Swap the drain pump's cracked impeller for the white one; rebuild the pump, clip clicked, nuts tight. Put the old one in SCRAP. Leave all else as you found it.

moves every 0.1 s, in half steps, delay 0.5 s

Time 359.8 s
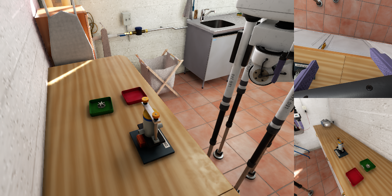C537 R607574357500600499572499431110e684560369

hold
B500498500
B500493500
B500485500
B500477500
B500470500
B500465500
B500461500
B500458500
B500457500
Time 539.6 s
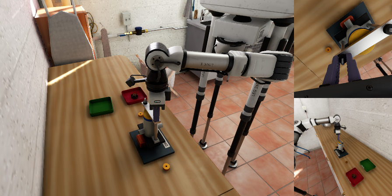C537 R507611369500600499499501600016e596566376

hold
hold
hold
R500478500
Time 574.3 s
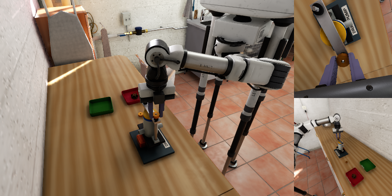C537 R507609369499600499598501519024e594572374

hold
hold
R500508500503502499500
R500502500503500499517
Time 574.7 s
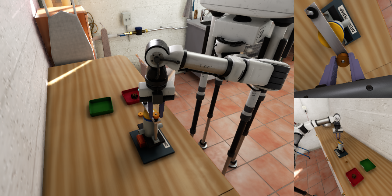C537 R507609369500600499600501505024e594573374

R500500500
R500500500500500500500
hold
hold
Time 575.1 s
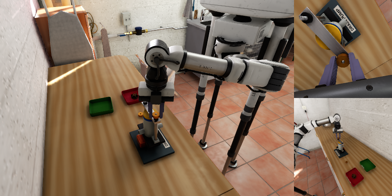C537 R507609369500600499600500495025e594573374

hold
hold
hold
R500500500500488500500
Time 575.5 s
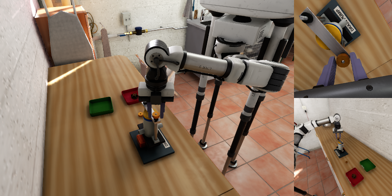C537 R507609369500600500600500495037e594573374

R500500500500476500460
R500500500500480500460
R500500500500492500460
R500500500500498500462
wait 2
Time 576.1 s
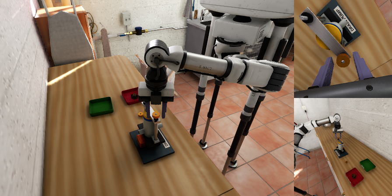C537 R507609369500600499600500497042e594573374

R500500500500502500500
R500504500500506500500
R500508500500514500500
R500510500500522500500
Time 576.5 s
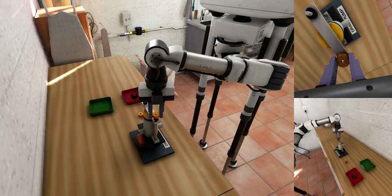C537 R507609369500600499600500506024e594573374

R499510502500528500500
R499508502500530500500
R499508502501530498500
R500508500501522498500
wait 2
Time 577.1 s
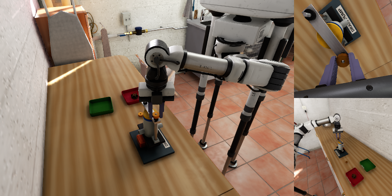C537 R507609369500600499600500500024e594573374

R498504499500502500500
R498500499500502500517
hold
hold
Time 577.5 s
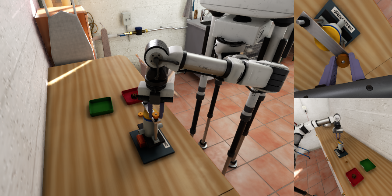C537 R507609369500600499599500485025e593574373

hold
R500500500
hold
hold
hold
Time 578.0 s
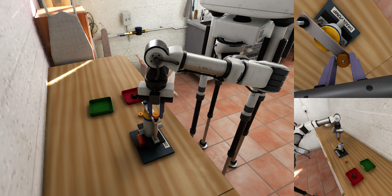C537 R507609369500600499599500484035e593574374

R500480500
R498460504500498500500
R494448519500488500500
R487452540500478500500
R479470569500470500500
R470494594500466500500
R465512607500464500500
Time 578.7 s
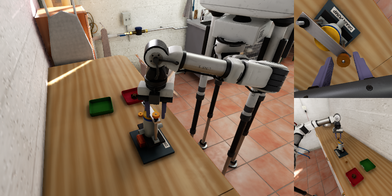C537 R507608369500600499599500484042e593573374

R464520609500462500500
R467522608502462501500
R467524606502462501500
R467528606502462501500
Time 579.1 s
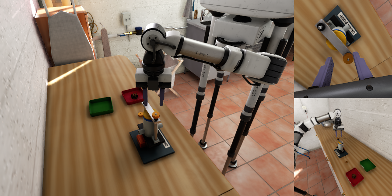C537 R504599376500600499600500496042e590567376

R467538601500462500500e439510511
R472558590500462500500e442528503
R478578571502462501500
R485596544502460501500
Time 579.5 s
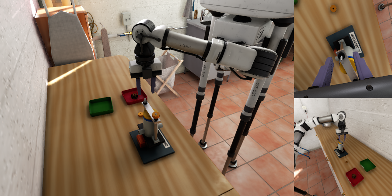C537 R497602398500600499598500522042e583564378

R492606523500460500500
R498614510500462500500
R501612503500464500500
R503602499502466501500
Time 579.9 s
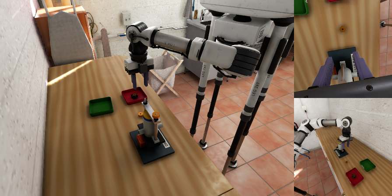C537 R491610418500600499588500547042e571565381

R502586501499472502500
R500564500499478502500
R500542500500486500500
R500522500
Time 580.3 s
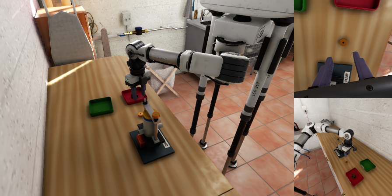C537 R488631424501600499572500569042e566571380

R500508500500498500500
hold
hold
R500512500
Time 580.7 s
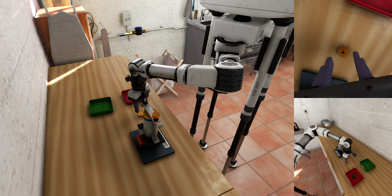C537 R488649424500600499557501582042e565577379

R500526500
R500532500
R500526500
R500516500
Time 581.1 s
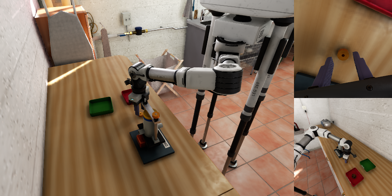C537 R489652424500600499554500584042e564579379

hold
hold
R502500501500500500460
R502500501500500500460
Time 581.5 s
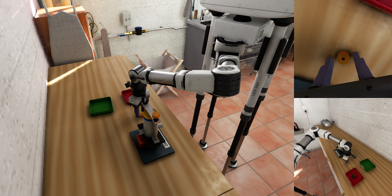C537 R488657424500600499554500584042e564581378

R500500500500500500460
hold
R500500500500500500460
R500500500
hold
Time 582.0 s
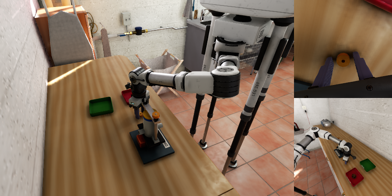C537 R489658424500600499554500584042e563582378

hold
hold
hold
hold
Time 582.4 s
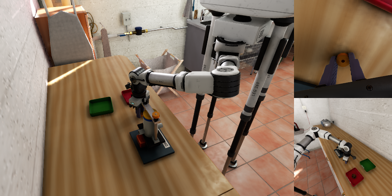C537 R489658424500600499554501584024e564582378

R500480500500492500500
R500458500500484500500
R498436499499474502500
R500428500500466500500
R500422500500460500500
R498422499500460500500
R500424496500460500500e510484502
R501426492500460500500e510498498
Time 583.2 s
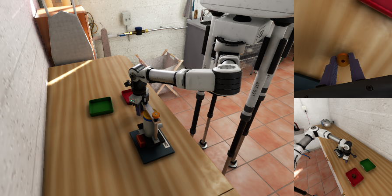C537 R489653424500600499548501588024e564580378

R503428484500458500500
R505428478500460500500e517482501
R506430470500460500500e519490497
R510436461500460500500e521490496
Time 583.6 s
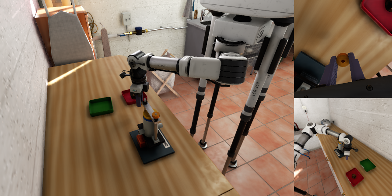C537 R488637424500600499523501597024e566571380

R510440452500460500500
R511444448500460500500
R513448445500460500500
R514452443500460500500
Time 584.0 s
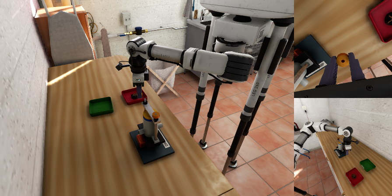C537 R489622421499600499495501600024e569568380

R515454441500460500500
R515456441498460499500
R515464439498460499500e522492501
R515478441500462500500e513516490
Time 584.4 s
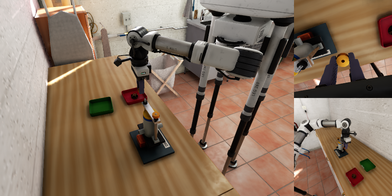C537 R492610411499600500467500594024e575565380

R509502454500470500500e510524487
R505518474500478500500e508516491
R502518490500488500500
R501508498500496500500
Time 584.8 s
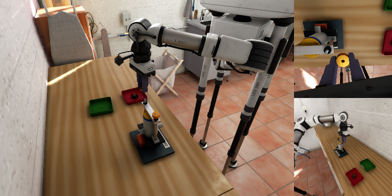C537 R495601400500600499442500581024e581560381

hold
hold
hold
R501506503
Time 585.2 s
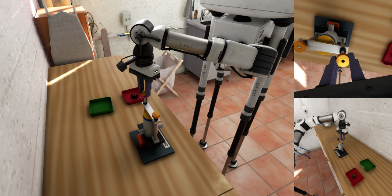C537 R497602391500600499427500568024e584563379

R501514503
R500520500
R500520500
R500512500
hold
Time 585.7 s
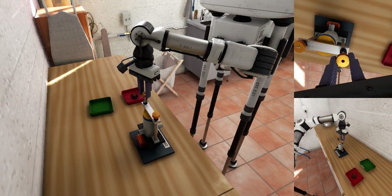C537 R497602391500600499426500568024e584563379

R500500500
hold
hold
R500504500
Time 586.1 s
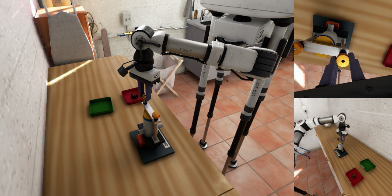C537 R497606392500600499426500568024e584564378

R500508500
R500510500
R500508500
R500506500
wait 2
R499500502500536500500
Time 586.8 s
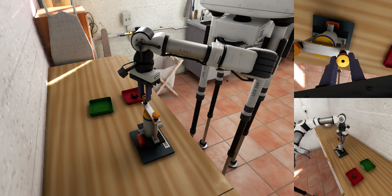C537 R497607392500600499426500568024e584565378

R499500502500576500500
R499500502500604500500
R499500502500614500500
R499500502500620500500
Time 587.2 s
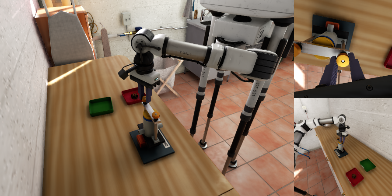C537 R497608391500600499426500568024e584565377

R499500502500620500500e494510498
R499500502500620500500
R499500502500620500500e498504499
R499500502500620500500e499494502
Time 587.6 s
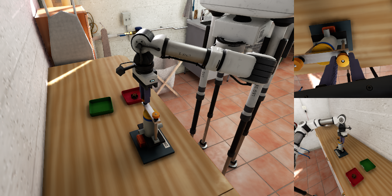C537 R497608391500600499461501592024e584569376

R499500502500620500500
R499500502500620500500e497498501
R499500502500620500500e499496502
R499500502500620500500
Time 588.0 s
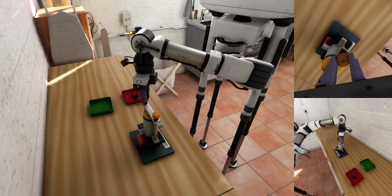C537 R497608391500600499541501591024e583572375

R499500502500620500500e502496501
R499500502500620500500e500498500
R499500502500620500500e498502499
R499500502500622500500e499496502
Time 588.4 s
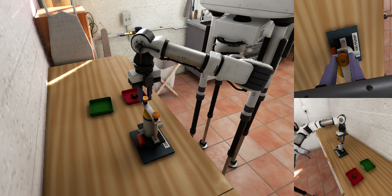C537 R497608391500600500595500531024e582573375

R499500502500620500500
R499500502500610500500
R499500502500596500500
R499500502500560500500
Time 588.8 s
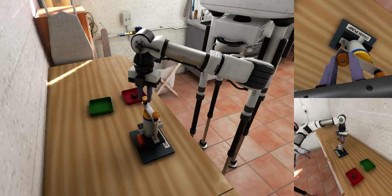C537 R497608391500600499587500450024e583572375

R499500502500526500500
hold
hold
R499500502500498500510
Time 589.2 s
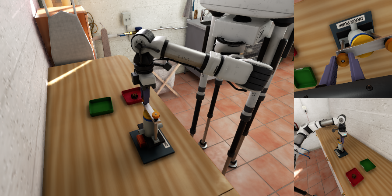C537 R497608391500600499523499403024e582574375

R499500502500498500509
hold
hold
hold
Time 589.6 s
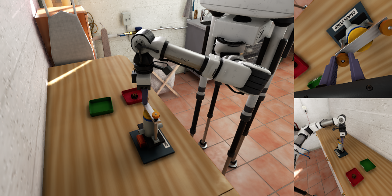C537 R497608391500600499496499400024e581576374

hold
R500500500500492500500
R500500500500458500500
R500500500500418500500
R500500500500392500500e509466508
R500500500500384500500
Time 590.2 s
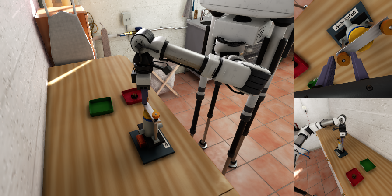C537 R497608392500600500496500400033e581576374

R501500498500382500500
R501500498500380500500
R500500500500380500500
R500498500500380500500
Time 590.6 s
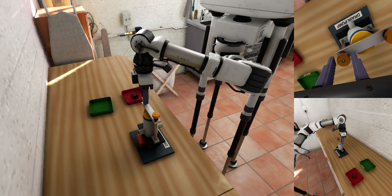C537 R497608392500600499524499403033e582574375

R500498500500380500500e505488504
R501500498500380500500
R500502500500380500500e501506498
R500500500499380502500e500500500
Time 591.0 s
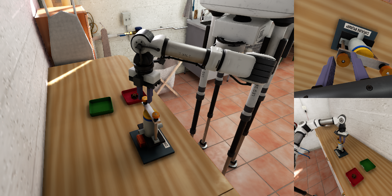C537 R497608392500600499587500451033e584567377

R499500502499380502500e498512495
R500498500500380500500
R500500500500380500500e500502500
R501500498500380500500e500500500
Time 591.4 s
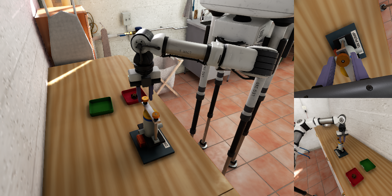C537 R497608392500600500595500531033e585563378

R500502500500380500500e500510496
R500500500500380500500e501502498
R499500502500380500500e501494503
R500500500500380500500e500500500
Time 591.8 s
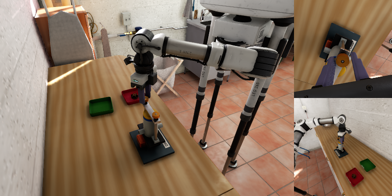C537 R497608392500600499541501591033e585564378

R500500500500380500500
R500500500500380500500e501504498
R500498500500380500500e502498501
R500500500500380500500e498512495
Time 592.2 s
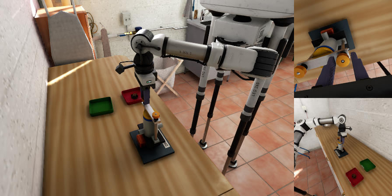C537 R497608392500600500460500591033e585564378

R501500498498380499500e499498502
R500500500500380500500e500492504
R500500500500384500500e499496502
R500498500500396500500
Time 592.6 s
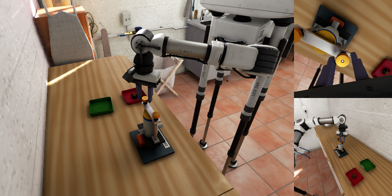C537 R497608392500600499405500532033e585563378

R500500500500432500500
R500500500
hold
R500500500500500500467
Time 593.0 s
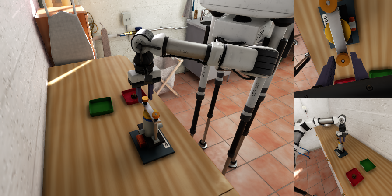C537 R497608392500600499413500451033e585563378

hold
R500500500
hold
hold
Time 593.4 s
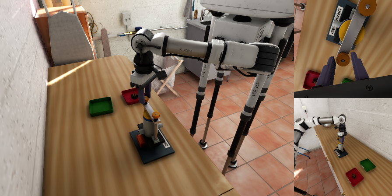C537 R497608392500600499447499415033e585561379

hold
R500500500500508500500
R500500500500542500500e495520491
R500500500500582500500
R500500500500608500500
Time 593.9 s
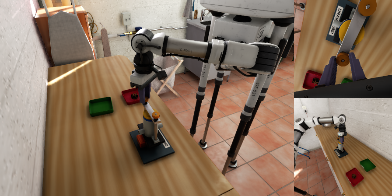C537 R497608392500600499447499415026e585561379

R499500502500616500500
R499500502500620500500
R499500502500620500500
R499500502500620500500
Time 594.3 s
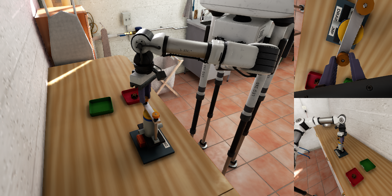C537 R497608392500600499439499421026e585562379

R499502502500620500500e496508498
R499500502500620500500
R499500502500620500500e497498501
R499500502500620500500e500498500
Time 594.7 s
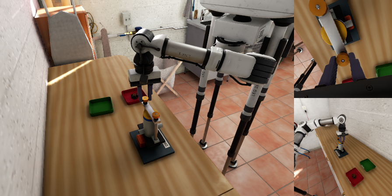C537 R497608392500600499401500487026e583569376

R499500502500620500500
R497500501500620500500e499496502
R497500501500622500500
R499500502500620500500e497500501
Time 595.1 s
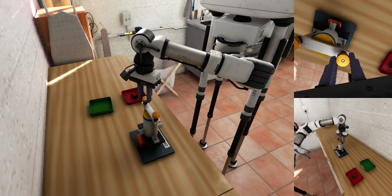C537 R497608392500600499424500564026e583572375

R499500502500620500500e499494502
R498500504500620500500
R498500504500620500500e499494502
R498500504500620500500e499494502
